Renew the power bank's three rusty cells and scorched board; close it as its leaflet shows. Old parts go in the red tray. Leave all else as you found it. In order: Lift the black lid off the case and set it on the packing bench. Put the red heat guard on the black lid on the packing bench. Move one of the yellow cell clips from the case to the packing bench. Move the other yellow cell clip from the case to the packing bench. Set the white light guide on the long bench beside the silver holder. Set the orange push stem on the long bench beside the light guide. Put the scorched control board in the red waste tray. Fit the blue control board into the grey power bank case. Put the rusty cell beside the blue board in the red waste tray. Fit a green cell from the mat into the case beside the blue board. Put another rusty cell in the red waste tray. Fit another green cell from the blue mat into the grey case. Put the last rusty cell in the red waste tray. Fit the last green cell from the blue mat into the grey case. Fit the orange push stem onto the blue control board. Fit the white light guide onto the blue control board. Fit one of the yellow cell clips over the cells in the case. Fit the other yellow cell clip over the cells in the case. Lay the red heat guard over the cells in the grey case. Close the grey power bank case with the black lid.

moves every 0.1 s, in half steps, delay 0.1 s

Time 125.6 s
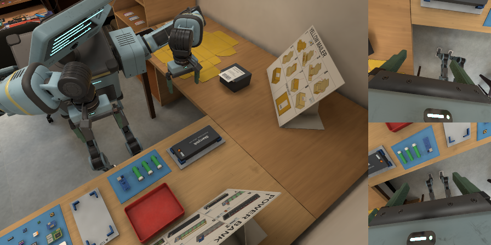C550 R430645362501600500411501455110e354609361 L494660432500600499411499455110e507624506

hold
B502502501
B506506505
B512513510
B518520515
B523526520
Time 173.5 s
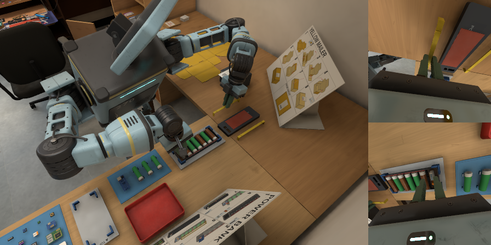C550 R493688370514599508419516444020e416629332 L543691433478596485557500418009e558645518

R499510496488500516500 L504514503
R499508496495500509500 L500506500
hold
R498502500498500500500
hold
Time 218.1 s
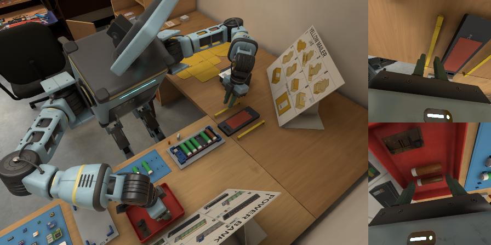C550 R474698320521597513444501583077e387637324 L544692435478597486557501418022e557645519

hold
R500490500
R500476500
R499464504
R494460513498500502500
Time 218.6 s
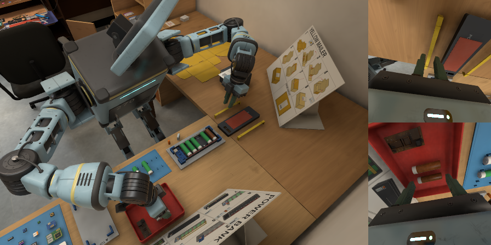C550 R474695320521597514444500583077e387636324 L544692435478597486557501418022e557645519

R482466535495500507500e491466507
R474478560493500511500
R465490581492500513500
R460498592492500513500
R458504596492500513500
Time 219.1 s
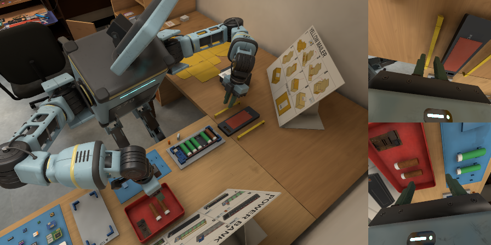C550 R468688335513599508444500583077e384629325 L544692435478597486557501418022e557645519

R458510596492500513500e505474507
R463520588491500511500e517478508
R469524571493500511500e523482507
R480526545497500508500e523496503
R491522521499498504500e518502502
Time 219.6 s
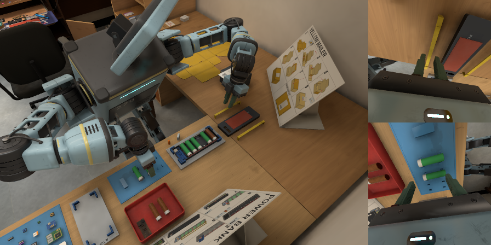C550 R458693357502600501444501583077e387623327 L544692435478597486557501418022e557645519

R497514506
R498504502500500502500
hold
R500500500500500500500
R500502498
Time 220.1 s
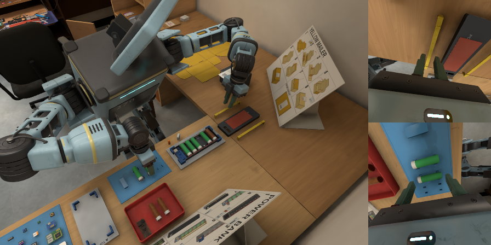C550 R458695359500600500444500583077e389623327 L544692435478597486557501418022e557645519

R500506498500498500500
R498512498
R498516498500498500500
R500516500
hold
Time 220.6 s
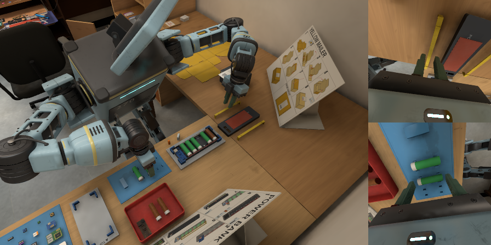C550 R457698358501600500443500582077e389624327 L544692435478597486557501418022e557645519

R500502500
R500500500
hold
R500500500500500500483
hold
hold
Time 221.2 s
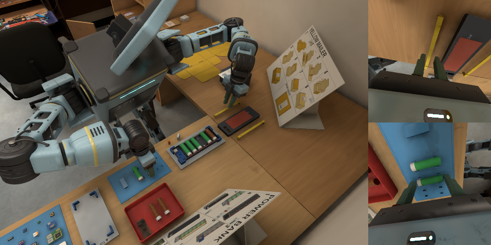C550 R457699358501600500443500582066e389625327 L544692435478597486557501418022e557645519

R500500500500500500493
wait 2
R502490502
R509478505
R526466515
R548460524
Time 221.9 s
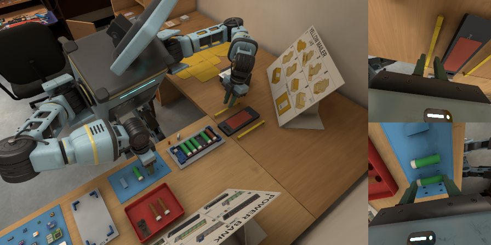C550 R459695359501600500443500582064e390624327 L544692435478597486557501418022e557645519

R569462535
R583468545500502500500e589474530
R589476549e596478538
R592482550e594488540
R592488550e592500542
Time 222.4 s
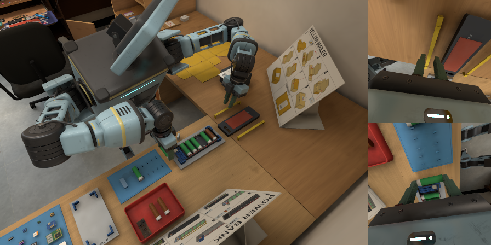C550 R479687370500600500443500582064e409618334 L544692435478597486557501418022e557645519

R593494550e592500550
R593498550
R591502548
R581510544500502500500
R568516537
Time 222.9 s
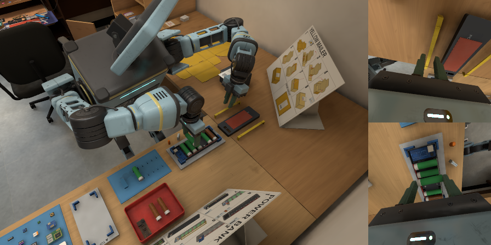C550 R504686384500600500444500583064e434619347 L544692435478597486557501418022e557645519

R546518524
R522518511
R506512501
hold
hold
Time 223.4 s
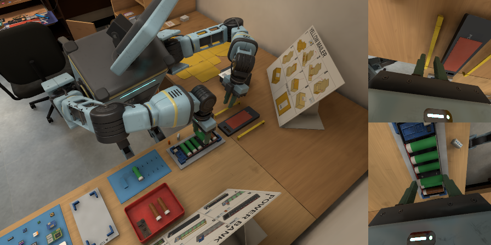C550 R512690388500600500444500583064e443624355 L544692435478597486557501418022e557645519

R500500500
R500502500
R500512500
R500522500
R500526502
R500524502
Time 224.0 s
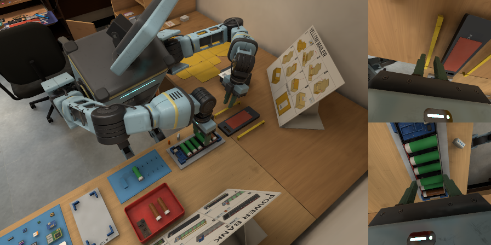C550 R512693388500600500444500583064e444625354 L544692435478597486557501418022e557645519

R500516500
R500506500500500500513
hold
hold
hold
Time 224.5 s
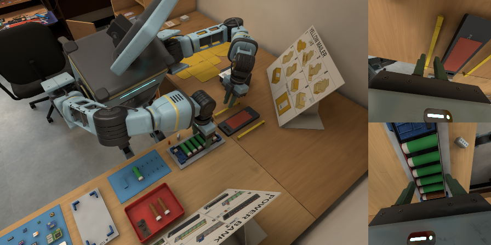C550 R512696388500600500444500583077e444627354 L544692435478597486557501418022e557645519

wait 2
R502490500502500498500
R504480501503500496500
R520472511507500489500
R538472525512500482500
R549484534515500478500
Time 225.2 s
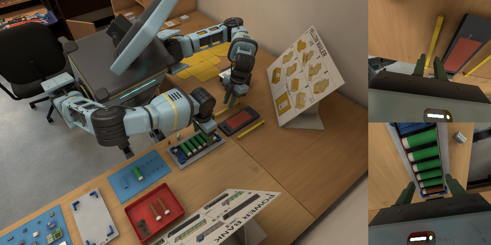C550 R515691390506600503444501583077e443626354 L544692435478597486557501418022e557645519

R551498534515500478500e509510505
R535508523512500484500e506512501
R516510512507500491500
R503508504503500496500
hold
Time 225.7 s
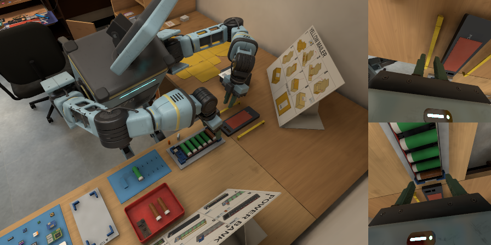C550 R524692396520597513444500583077e445628354 L544692435478597486557501418022e557645519

hold
hold
R502508498
R502514498
R500518500
R498516500
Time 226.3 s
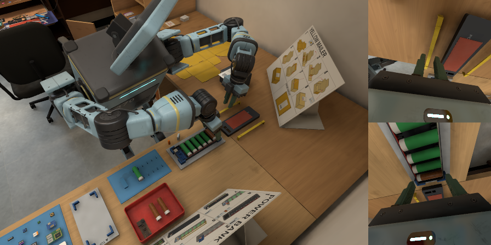C550 R524693396520597514444500583077e445629353 L544692435478597486557501418022e557645519

R500510500
hold
R500500500
hold
R500500500500500498483
hold
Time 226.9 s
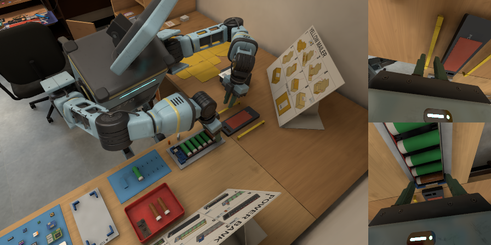C550 R524695396520597514444500583077e445630353 L544692435478597486557501418022e557645519

hold
hold
R500500500500500502493
hold
hold
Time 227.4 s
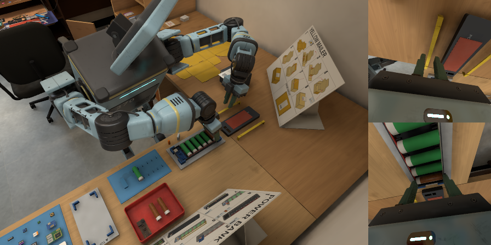C550 R524695396521597514444500583064e445630353 L544692435478597486557501418022e557645519

R500488500
R500474498
R495462491
R485460476
R471464451
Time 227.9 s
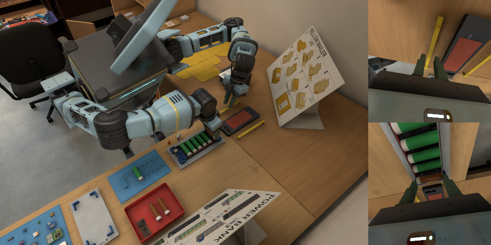C550 R523691395520597514444500583064e444628353 L544692435478597486557501418022e557645519

R456472429
R446482412500500500500
R441488405
R441492405e425500450
R443496405e423500456
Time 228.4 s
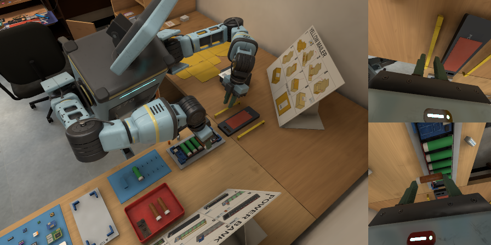C550 R512684376521597513444501583064e429626340 L544692435478597486557501418022e557645519

R443498405500500500500e426508460
R443500405e424510464
R441504405e427510469
R441506405
R443512405
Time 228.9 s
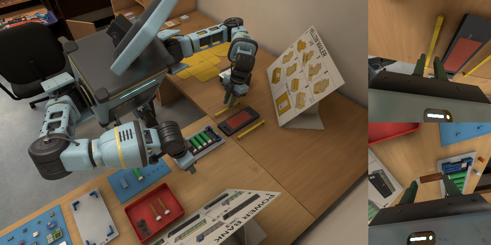C550 R496684350521597514444500583064e408628329 L544692435478597486557500418022e557645519

R443516407500500500500
R448522416
R458526429
R472528453
R487522476
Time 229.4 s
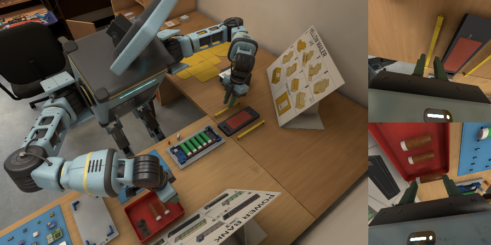C550 R482689327521597514444500583064e393634324 L544692435478597486557501418022e557645519

R495514493
hold
hold
hold
R502510502
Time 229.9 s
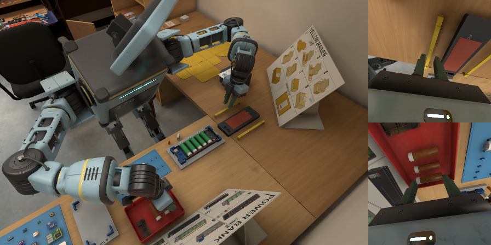C550 R480692324521597514444500583064e391636324 L544692435478597486557501418022e557645519

R502522502
R502528502e502504500
R500526500
R500516500
R500506500500500500513
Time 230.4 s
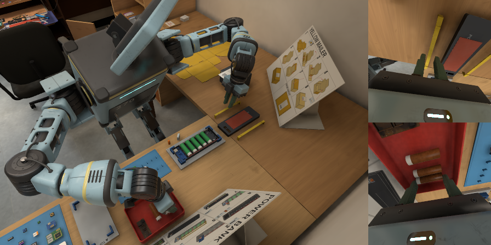C550 R480698324521597514444501583064e392637324 L544692435478597486557501418022e557645519

hold
hold
R500500500
hold
hold
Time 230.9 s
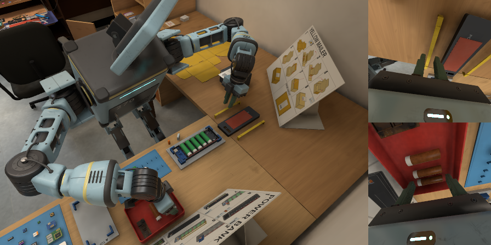C550 R480698324521597514444501583077e392638324 L544692435478597486557501418022e557645519

hold
hold
R500498500
R500490500
R500476500
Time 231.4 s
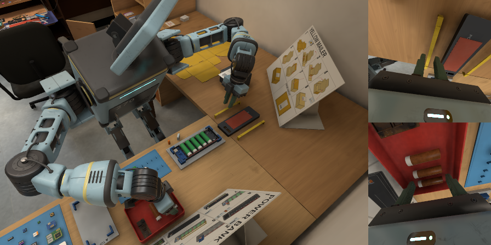C550 R480697324521597514444501583077e392638324 L544692435478597486557501418022e557645519

R496464503500500502500
R489460508499500504500
R469468524495498507500
R449480543493498509500
R431490558491498511500
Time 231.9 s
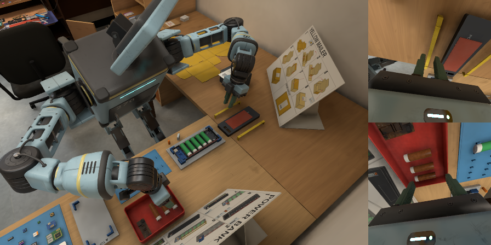C550 R475689328518598512443500582077e390634324 L544692435478597486557501418022e557645519

R420496565492498513500e452474506
R417504570492498513500
R419510569492498513500
R428520562492498513500
R440526550493498511500
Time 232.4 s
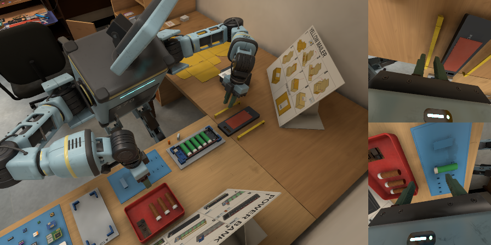C550 R455690345506600504442501581077e377629325 L544692435478597486557501418022e557645519

R462528531495498509500
R480524515497498506500e502500500
Re506496501
hold
R500500500
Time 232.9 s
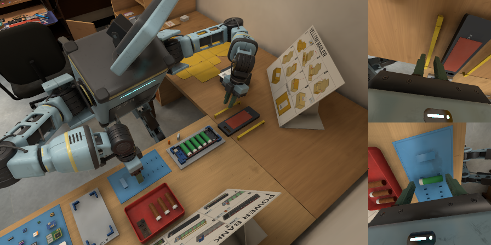C550 R447695351501600500441501581077e375629326 L544692435478597486557501418022e557645519

hold
R500502500
R500508500500502500500
R498514500
R498516500500502500500
R498516500
hold
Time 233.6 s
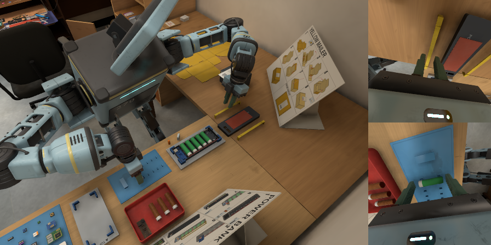C550 R447697351501600500442500581077e375630325 L544692435478597486557501418022e557645519

hold
R502500500
hold
R500500500500500500483
hold
hold
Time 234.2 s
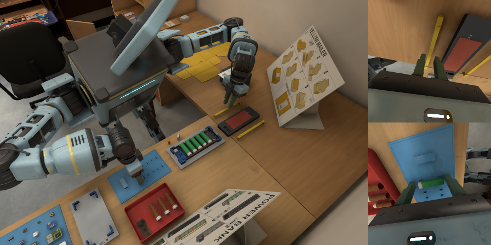C550 R447699351501600500442500581070e375631325 L544692435478597486557501418022e557645519

hold
hold
R500500500500500500493
R500500500500500500504
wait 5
Re497524494
Re499538492
R500500500e497536492
Re499534494
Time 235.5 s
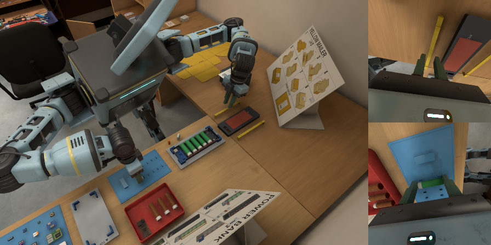C550 R447699351501600500442500581064e375635324 L544692435478597486557501418022e557645519

R502496500e499534494
R504488501
R511476507
R531466518
R552458529
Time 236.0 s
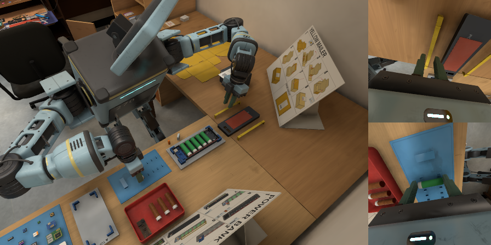C550 R448696352501600500442500581064e376640323 L544692435478597486557501418022e557645519

R572462541
R583470549500502500500
R590476553e608476520
R592480552e602474527
R592484552
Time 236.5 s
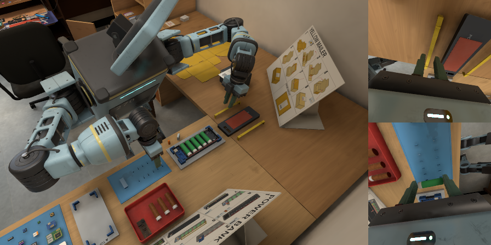C550 R467687363500600500443500582064e400633326 L544692435478597486557501418022e557645519

R592490552
R592494554
R592494554
R592496554500502498500
R592500552
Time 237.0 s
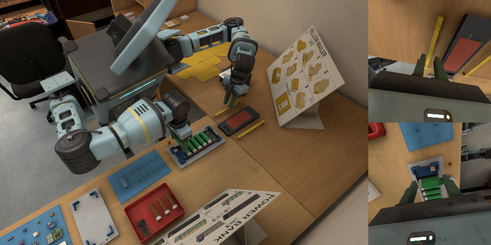C550 R492684377500600500443500582064e426631337 L544692435478597486557501418022e557645519

R594506552e580502568
R590510551e572502571
R579516546
R563520536
R539524519
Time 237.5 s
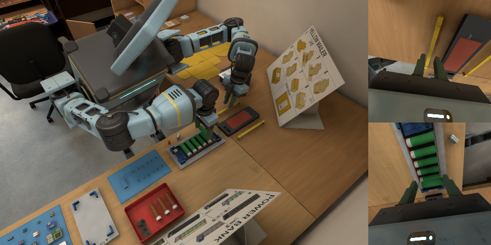C550 R516686391500600500443500583064e447632355 L544692435478597486557501418022e557645519

R519520508e512524511
R506510501502502500500
hold
R500500498500500500500
hold
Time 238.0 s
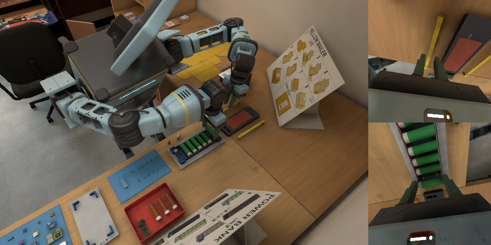C550 R521690394501600501444500583064e452636360 L544692435478597486557501418022e557645519

R500504500
R498514500
R498524500
R498528500
R500524500
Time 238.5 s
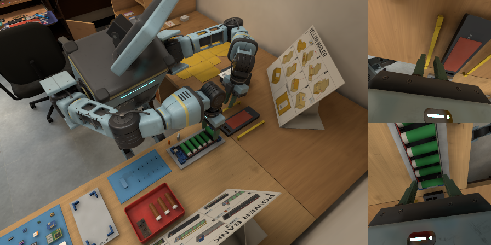C550 R521693394501600500444500583064e452638360 L544692435478597486557501418022e557645519

R500514500
R500504500498500500513
hold
R500500500500500500500
hold
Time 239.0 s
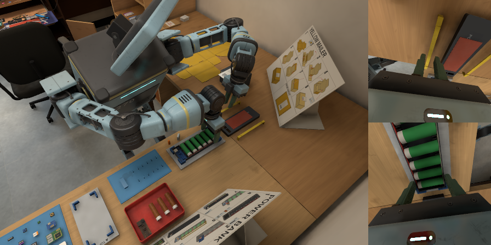C550 R521696394500600499444501583077e452639360 L544692435478597486557501418022e557645519

hold
hold
R500490502
R498480500
R484474498502500498500
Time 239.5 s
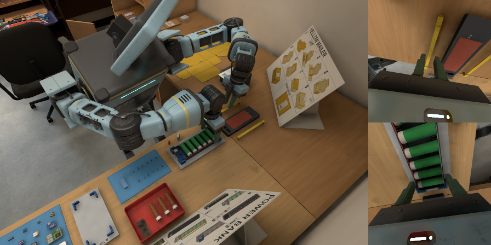C550 R521695394500600500444500583077e452639360 L544692435478597486557501418022e557645519

R463474495503500496460
R438478492505500493460
R420484489507500491460
R408492488507500491460
R403498487507500491473
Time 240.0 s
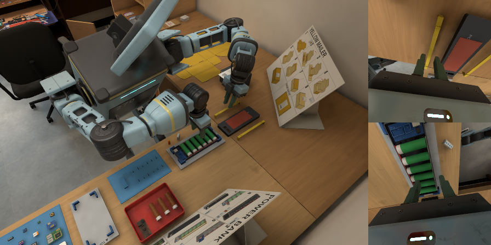C550 R507689392507600504444501583040e442636348 L544692435478597486557501418022e557645519

R404502489507500491500
R404506489507500491500
R416514489507500493500
R432518491505500495500e435512464
R457520496504500497500e459508479
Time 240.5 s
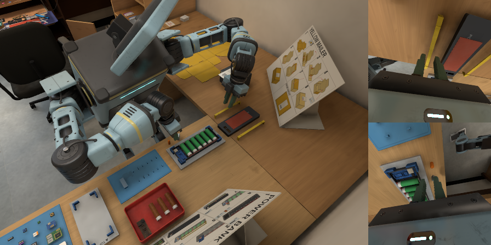C550 R482691389515598510444501583020e420638332 L544692435478597486557501418022e557645519

R478518499504500497500
R492512501
hold
hold
hold
R500510500
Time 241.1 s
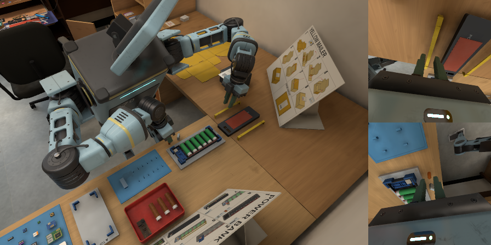C550 R478694389517598511444500583020e414640329 L544692435478597486557501418022e557645519

R500518500
R500522500
R500522500
R498514500
hold
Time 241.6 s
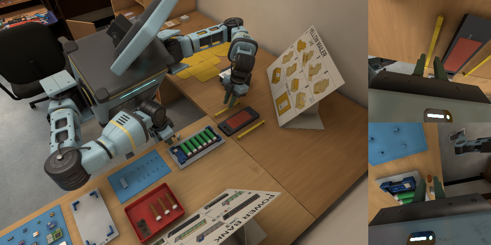C550 R478698389517598511444500583020e414642329 L544692435478597486557501418022e557645519

R500500500
hold
R500500500500500502488
hold
R500500500500500500500
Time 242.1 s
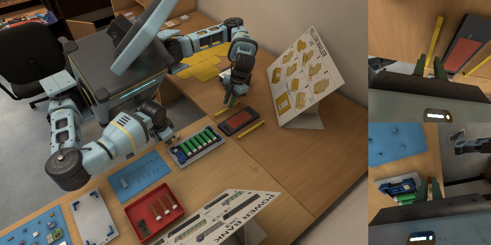C550 R478699389516598512444499583009e414643329 L544692435478597486557501418022e557645519

R500500500500500498497
hold
hold
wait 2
R504486497504500499500
R507470491508500499500
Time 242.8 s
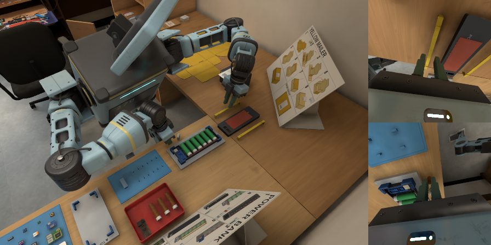C550 R478699389517598511444500583009e414643328 L544692435478597486557501418022e557645519

R520456469514500498500
R537452447522500497500
R545464431526500495500
R545482431526500495500
R532500453520500495500
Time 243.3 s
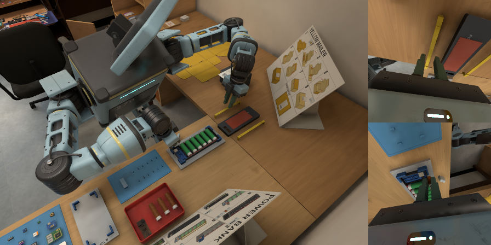C550 R485689379519595526444489582009e408644326 L544692435478597486557501418022e557645519

R515510480512500496500
R505510495506500499500
hold
hold
hold
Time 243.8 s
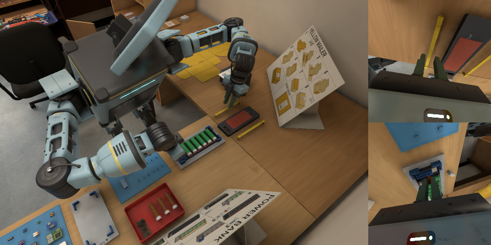C550 R489690372521591537443481580009e406650325 L544692435478597486557501418022e557645519

hold
R498508502
R499516504
R501520504e500502500
R500518500
R499512496
